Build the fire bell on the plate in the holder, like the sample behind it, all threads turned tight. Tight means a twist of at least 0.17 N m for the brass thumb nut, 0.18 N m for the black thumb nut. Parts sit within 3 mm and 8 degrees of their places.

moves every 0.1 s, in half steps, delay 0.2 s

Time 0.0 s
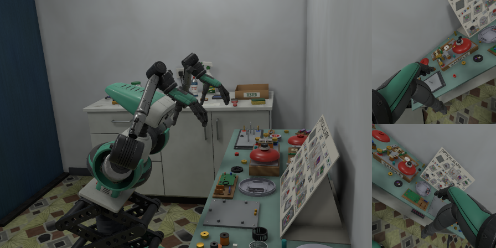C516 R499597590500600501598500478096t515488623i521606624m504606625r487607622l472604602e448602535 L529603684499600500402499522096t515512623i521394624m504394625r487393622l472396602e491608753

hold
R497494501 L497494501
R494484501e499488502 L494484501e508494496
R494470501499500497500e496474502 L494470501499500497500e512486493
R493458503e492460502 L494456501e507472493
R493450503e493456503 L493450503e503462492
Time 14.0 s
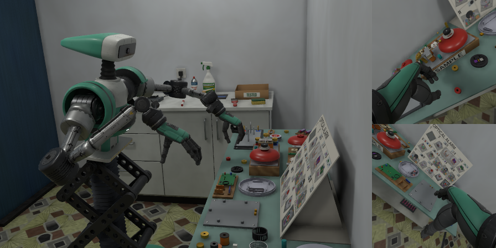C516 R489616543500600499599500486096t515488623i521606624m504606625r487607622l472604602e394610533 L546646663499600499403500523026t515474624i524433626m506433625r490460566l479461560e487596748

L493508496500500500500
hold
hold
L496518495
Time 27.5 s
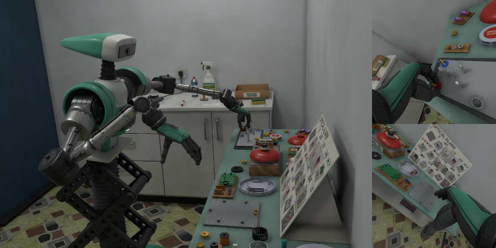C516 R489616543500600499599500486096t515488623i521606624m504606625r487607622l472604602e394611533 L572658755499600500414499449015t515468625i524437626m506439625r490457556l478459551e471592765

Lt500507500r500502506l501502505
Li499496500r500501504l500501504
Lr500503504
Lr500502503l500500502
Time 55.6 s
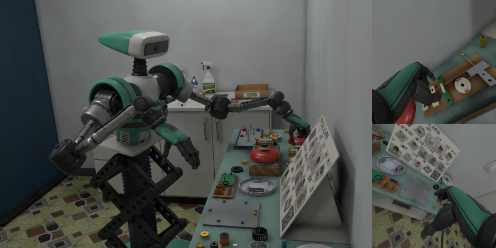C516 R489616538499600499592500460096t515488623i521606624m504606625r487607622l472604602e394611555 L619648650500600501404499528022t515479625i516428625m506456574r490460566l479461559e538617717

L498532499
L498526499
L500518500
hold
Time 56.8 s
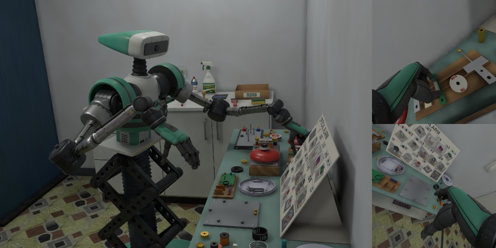C516 R489616538499600499592500460096t515488623i521606624m504606625r487607622l472604602e394611555 L618656649500600500404500528015t515474625i515432625m506456574r490460566l479461559e536620717

Lt501489497i501509498m500500497r500500497l501500497
Lm500500497r500500497
Li501510498m500500497r500500497l501499498
Lm500500497r500500497l500500498
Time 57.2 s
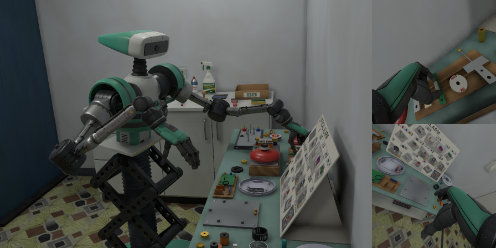C516 R489616538499600499592500460096t515488623i521606624m504606625r487607622l472604602e394611555 L618657649500600500404500528014t515473624i516433625m506456570r490460562l479461555e536620717

hold
Lm500500497r500499497l500500498
hold
Lm500500497l500499498
L500498500r499499498
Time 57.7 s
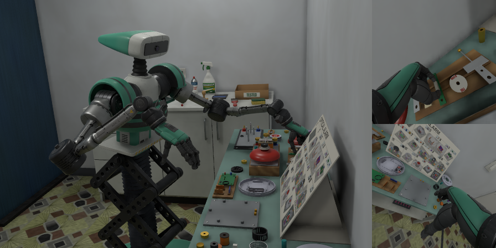C516 R489616538499600499592500460096t515488623i521606624m504606625r487607622l472604602e394611555 L618657649500600500404500528014t515473624i516433625m506456567r491460559l479461553e536620717

L499474502
L498444506m500499498r499499499l500499499
L494418523
L486410543
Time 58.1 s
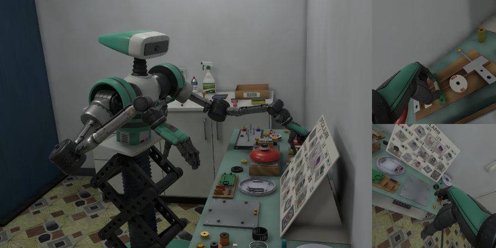C516 R489616538499600499592500460096t515488623i521606624m504606625r487607622l472604602e394611555 L618654649500600500404500528014t515473624i516433625m506456564r490459556l479460551e537619717

L475426570r500498499l500499500
L469452590500498500500e487492588
L465472604
L462482607499498502500
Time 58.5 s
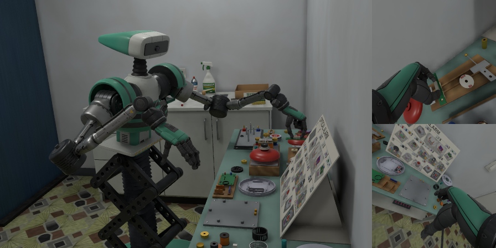C516 R489616538499600499592500460096t515488623i521606624m504606625r487607622l472604602e394611555 L615638659501600500404501528014t515473624i516433625m506455562r490457556l478458551e536616729

L462486607
L462488607499498502500
L463486610
L463486610501498503500
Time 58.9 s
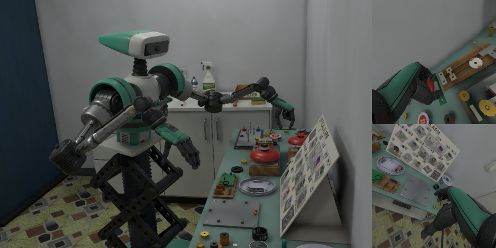C516 R489616538499600499592500460096t515488623i521606624m504606625r487607622l472604602e394611555 L607634680501600499404501526014t515473624i516433625m506455562r490457556l478458551e528614750

L462486604501498503500e437456588
L462486600e434486564
L463486603499498502500e429522542
L462488607
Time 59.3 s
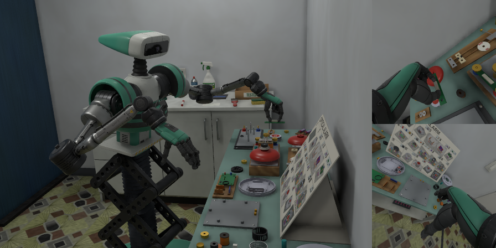C516 R489616539499600499592500460096t515488623i521606624m504606625r487607622l472604602e394610555 L600631702500600499403501525014t515473624i516433625m506455562r490457556l478458551e516607767

L463488610
L465488611502498501500t502490498
L465490611502496501500
L463492610
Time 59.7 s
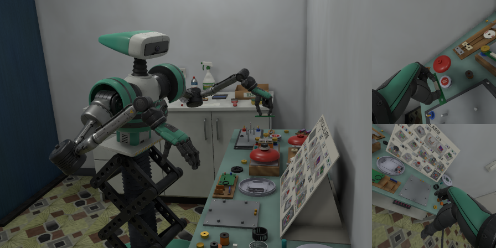C516 R489616538499600499592500460096t515488623i521606624m504606625r487607622l472604602e394611555 L592628722500600497403501524014t515473624i516433625m506455562r490457556l478458551e501617770

L463512603499498502500
L468536592
L476562568501498503500
L487578542502498501500
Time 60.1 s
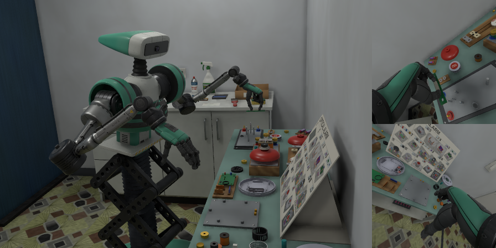C516 R489616538499600499592500460096t515488623i521606624m504606625r487607622l472604602e394611555 L585629743501600497403501523014t516473624i516433625m506455562r490457556l478458551e490625769

L494580520e459520490
L498570506
L499542502
hold
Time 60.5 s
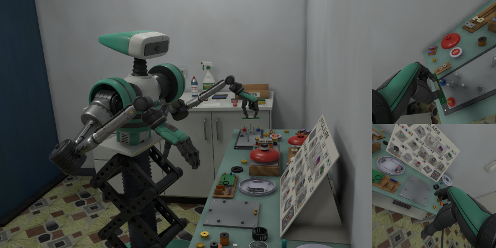C516 R489616539499600499592500460096t515488623i521606624m504606625r487607622l472604602e394611555 L582642751500600497402501522014t516473624i516433625m506455562r490457556l478458551e483629767

hold
L500500500
hold
L500506500502504501500
L501512498503508499500
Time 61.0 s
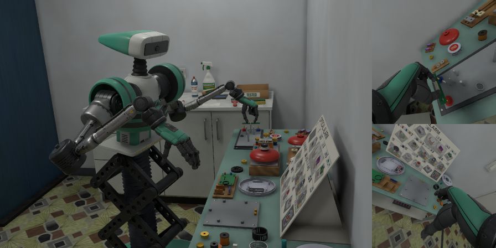C516 R489616538499600499592500460096t515488623i521606624m504606625r487607622l472604602e394611555 L582647751500600497402501522014t516473624i516433625m506455562r490457556l478458551e481630766

L501514498503508499500
L500512500
L500510500
L500510500
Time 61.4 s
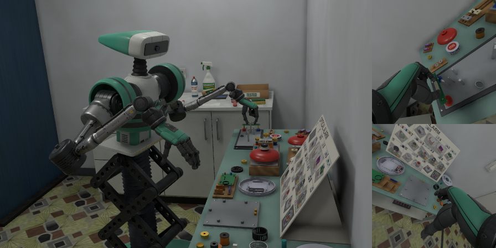C516 R489616538499600499592500460096t515488623i521606624m504606625r487607622l472604602e394611555 L582649751500600499403500526014t516473624i516433625m506455562r490457556l478458551e481630766

L500508500
hold
hold
hold
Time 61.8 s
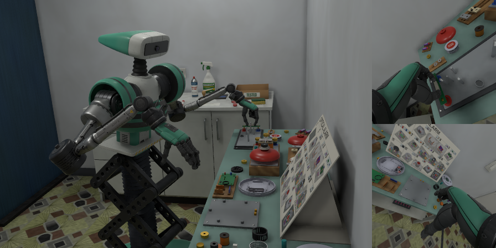C516 R489616538499600499592500460096t515488623i521606624m504606625r487607622l472604602e394611555 L582651751500600499404500526014t516473624i516433625m506455562r490457556l478458551e480630766

L500506500
L500512500
L500514500
L500510500t500492498i501508498
Lt500497500i500503500
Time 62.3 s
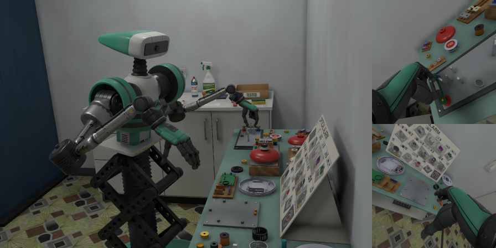C516 R489616538499600499592500460096t515488623i521606624m504606625r487607622l472604602e394611555 L582653751500600499403500526014t516473624i516433625m506455562r490457556l478458551e480631765

Lt500501500i500499500
Lt500501500i500499500
Lt500502500i500498500
Lt500502500i500498500
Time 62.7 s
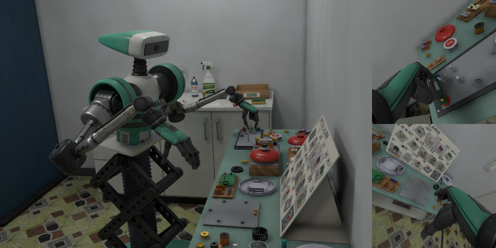C516 R489616538499600499592500460096t515488623i521606624m504606625r487607622l472604602e394611555 L582654751500600499403500526016t516474624i515432626m506455562r490457556l478458551e479631765

hold
Lt500502500m500501504r500501502l500501501
Lm500501506r500502506l501502505
Li500499500m500500507r500501504l500502504
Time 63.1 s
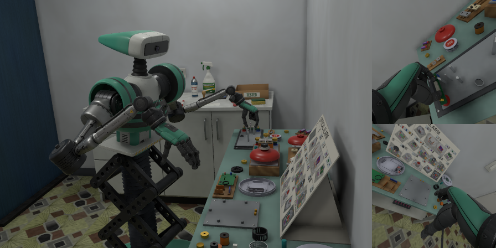C516 R489616538499600499592500460096t515488623i521606624m504606625r487607622l472604602e394611555 L582654751500600499403500526019t516477624i515429625m506455563r490457556l478458551e479631765

Lt499501500m500500506r500503504l501502504
Lm500500506r500502504l501501504
Ll501500504
hold
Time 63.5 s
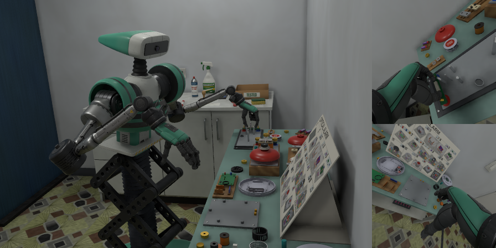C516 R489616538499600499592500460096t515488623i521606624m504606625r487607622l472604602e394611555 L582654751500600499403500526021t515478624i515428625m506456572r490460562l478461556e479631765

Lr500500502
L500496500l500500501
L500484500
L500470500r500499501
L500462500
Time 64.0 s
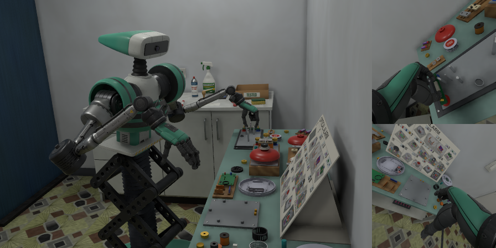C516 R489616538499600499592500460096t515488623i521606624m504606625r487607622l472604602e394611555 L582654751500600499404500526021t515478624i515428625m507456574r490461565l479461559e480631766

L500466500
L500480500
hold
L500498500
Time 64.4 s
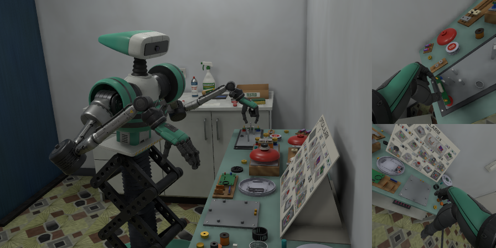C516 R489616538499600499592500460096t515488623i521606624m504606625r487607622l472604602e394611555 L582647751500600499403500526021t515478624i515428625m507456574r490460566l478461560e482629767

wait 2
Lt500504501i499495501
Lt500514502i499484502
Lt500525500i500476500
Lt500529498i500475498
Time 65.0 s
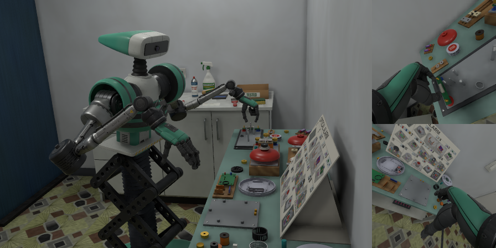C516 R489616538499600499592500460096t515488623i521606624m504606625r487607622l472604602e394611555 L582647751500600499403500526022t515479625i515427626m507456574r490460566l478461560e482629767

Lt500521497i501482496
hold
hold
Li500498500
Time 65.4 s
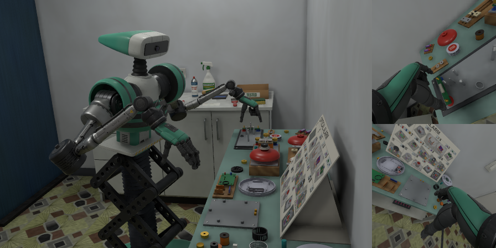C516 R489616538499600499592500460096t515488623i521606624m504606625r487607622l472604602e394611555 L582647751500600499403500526067t515509624i515399625m506456574r490460566l478461560e482629767

hold
hold
hold
L500470500
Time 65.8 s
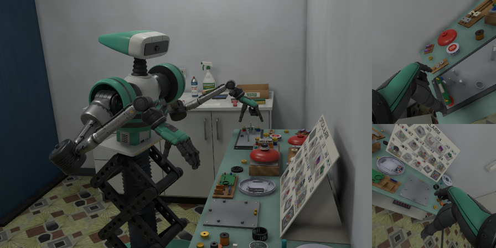C516 R489616538499600499592500460096t515488623i521606624m504606625r487607622l472604602e394611555 L582647751500600499403500526072t515512623i515394623m506456574r490460566l478461560e482629767

L503444499500498500500t500494501i500503501
L510442492500492500500t500488501i500508502
L519462486500482500500t500486500i500511501
L527484482500474500500t500488496i500512501
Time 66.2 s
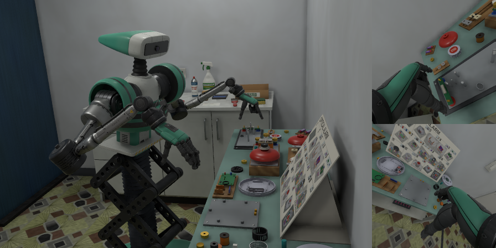C516 R489616539499600499592500460096t515488623i521606624m504606625r487607622l472604602e394611555 L582641751500600499403500526070t515510623i515395624m506456574r490460566l478461560e484628768

L528500480500470500500t500489490i500511494
L528508480502468501500t501488484i500512487
L527512482500470500500t501491487i501512483
L527512482500472500500t501489491i501510488
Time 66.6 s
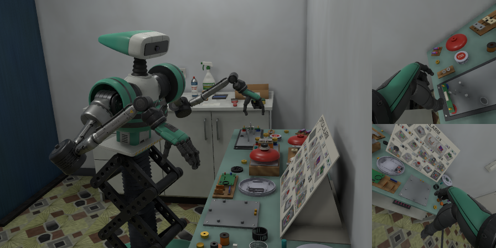C516 R489616538499600499592500460096t515488623i521606624m504606625r487607622l472604602e394611555 L588637747500600499400500507041t515491618i515413623m506456574r490460566l478461560e491625768

L527514482500472500500t501489497i501510495
L527514482500472500500t500496499i500501498
L527514482500474500500t500499499i500503499m500500499r500500499l501500499
L527514482500474500500t500500499i501504500m500500501r500501500l501500500
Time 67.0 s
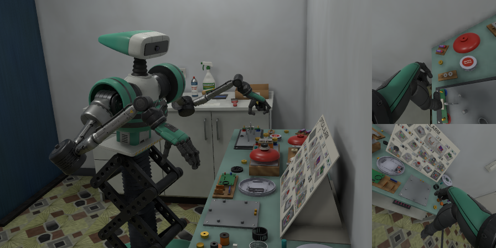C516 R489616538499600499592500460096t515488623i521606624m504606625r487607622l472604602e394611555 L593640743499600499401499487021t517478607i517427608m506456574r490460566l478461560e496624768

L527512482500472500500t500499500r500500501
L525514481500472500500t500497500r500500501e536484493
L528514480501472498500t500499500i500501499m500500499r500499500
L527514482503472499500t500496499i500504498m500500497r500500498l500500498
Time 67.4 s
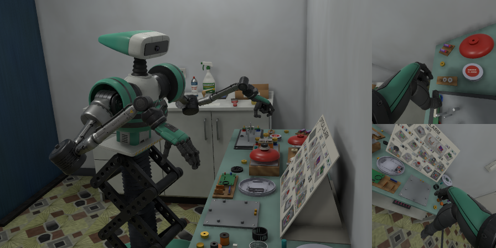C516 R489616538499600499592500460096t515488623i521606624m504606625r487607622l472604602e394611555 L598643740499600499405499468019t517477606i517431608m506456574r490460566l479461560e503621766

L524516482500474500500t501500500i499500500m500501500r500500499l500501500
L519524486500480500500t500499500i500502500m500501500l500501500
L511530491500488500500i499499501m500500502r500500501l500500501
L505522496i500499500
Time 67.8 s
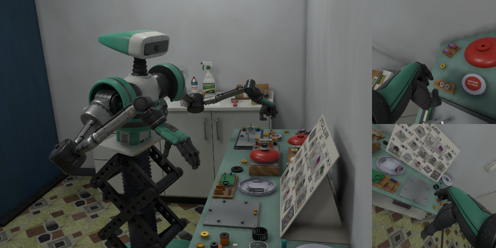C516 R489616538499600499592500460096t515488623i521606624m504606625r487607622l472604602e394610555 L604646736499600500413499450015t517475606i517432607m507457573r490460565l479461559e510620763

hold
Li500499500
hold
L500502500
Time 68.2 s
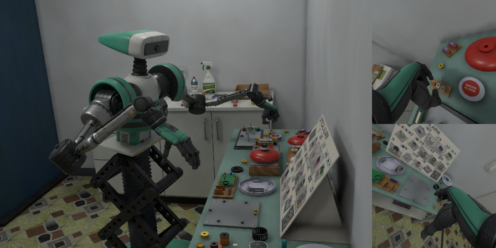C516 R489616538499600499592500460096t515488623i521606624m504606625r487607622l472604602e394611555 L605650735499600500415500447015t517474606i517431607m506456575r490460566l479461560e510621762

L500516500
L498532499
L498540499
L500538500
L500534500
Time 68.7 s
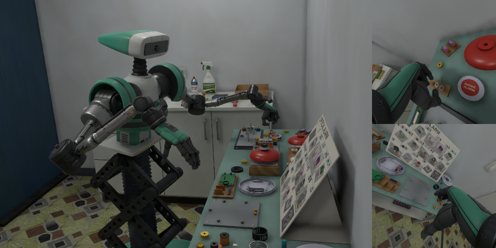C516 R489616538499600499592500460096t515488623i521606624m504606625r487607622l472604602e394611555 L605654735499600500415499448015t517474606i517431607m506456575r490460566l479461560e509623761

L500528500
L499522502
L500516500
L500510500
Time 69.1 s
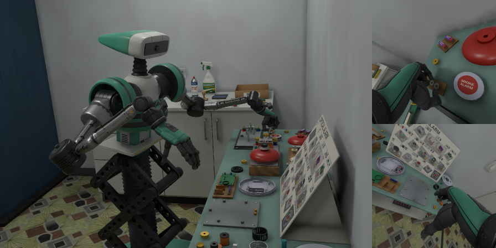C516 R489616538499600499592500460096t515488623i521606624m504606625r487607622l472604602e394611555 L605661735499600500415500448015t517474606i517431607m506456575r490460566l479461560e508625761

hold
hold
Lt500498500i500502500
Lt501496500i501505500
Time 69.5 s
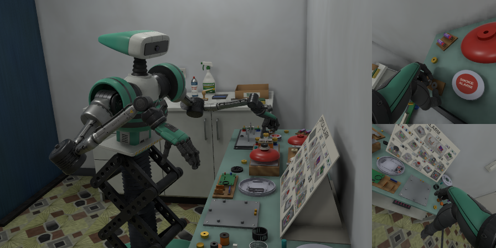C516 R489616538499600499592500460096t515488623i521606624m504606625r487607622l472604602e394611555 L605663735499600500415500448015t517474606i517432607m506456575r490460566l479461560e508625760

hold
Lt500497500i500505500
Li500504500
Lt500498500i500504500
Lt500498500i500505500
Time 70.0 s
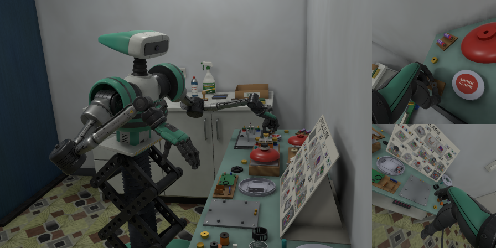C516 R489616538499600499592500460096t515488623i521606624m504606625r487607622l472604602e394611555 L605663735499600500415500448008t517470606i518438607m507456575r490460566l479461560e507625760

Lt500497500
Lt500500499i500501500m500500499
Lt501498498i501502498m500500497r500500498l500500498
Lr500500497l501500497
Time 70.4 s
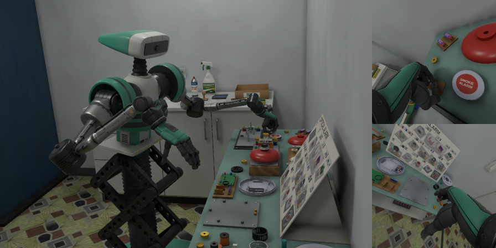C516 R489616538499600499592500460096t515488623i521606624m504606625r487607622l472604602e394610555 L605662735499600500415500448005t517469607i518440608m507456575r490460566l479461560e508625760

Lt501496499i501504498m500500497
Li500504499m500500497r500500497l501500497
Lm500500497r500500497
Lt500497499m500500497l500500498
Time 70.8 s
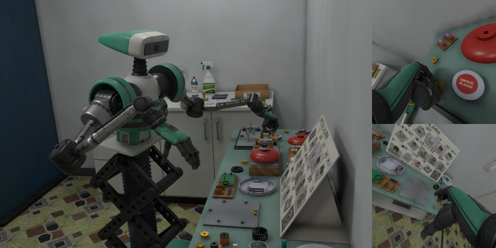C516 R489616538499600499592500460096t515488623i521606624m504606625r487607622l472604602e394610555 L605662735499600500415500448005t518468606i518440607m507456571r490460563l479461556e508625760

Lm500500497r500500497l500500498
hold
Lm500500497r500499498l500499498
hold
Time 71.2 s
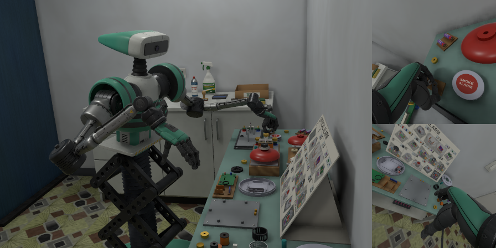C516 R489616538499600499592500460096t515488623i521606624m504606625r487607622l472604602e394611555 L605662735499600500415500448004t518468606i518440608m507456567r490460560l479461554e508625760

hold
L499472502m500499499r499499499l500499499
L492444504
L472422517
L445426533
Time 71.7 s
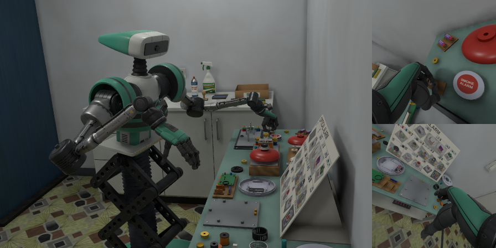C516 R489616538499600499592500460096t515488623i521606624m504606625r487607622l472604602e394611555 L604657736499600500415500448005t518468606i518440608m507455564r490459558l478459552e508624761

L424438546
L411454554500502500500
L406464558e412518521
L406474558e410520512
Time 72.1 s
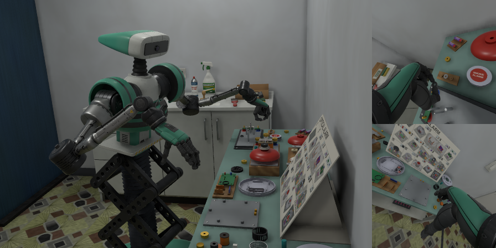C516 R489616538499600499592500460096t515488623i521606624m504606625r487607622l472604602e394610555 L593645742500600500415500448005t518468607i518440608m507455564r490459558l478459552e501623766

L419504549e411522501
L436536539501502503500
L464558522
L486562510
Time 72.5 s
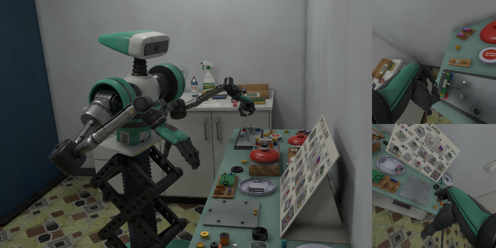C516 R489616538499600499592500460096t515488623i521606624m504606625r487607622l472604602e394611555 L576643752500600500414500449005t518468607i518440608m507455564r490459558l478459552e483627768

L499542502
L500516500
hold
hold
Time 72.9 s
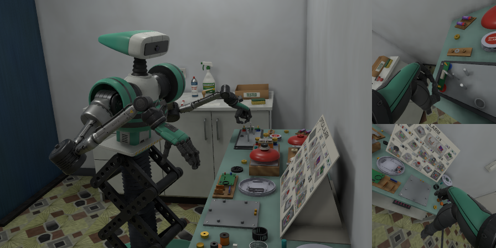C516 R489616538499600499592500460096t515488623i521606624m504606625r487607622l472604602e394611555 L572653754499600500414499449005t518468607i518440608m507455564r490459558l478459552e473630766

hold
L500506500
L503514499
L501516498
L500512500
